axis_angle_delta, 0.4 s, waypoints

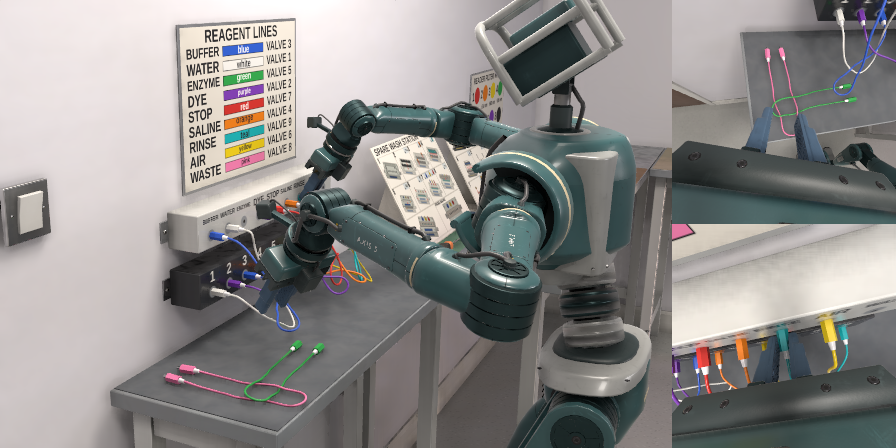R 581 -113 1079, 55 0 -83, 0 -100 0, 14. L 369 397 1039, 55 -20 -81, -33 -94 1, 30. Base. Camera -285 1499 1516, 43 -86 -26, -90 -45 1

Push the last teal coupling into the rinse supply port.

right position: 0.0 0.0 0.0; rotation: 0.37 -0.55 0.75 0.7; gripper: 3.1
left rotation: -0.41 0.91 -0.02 0.8
base: 0.0 0.0 0.0
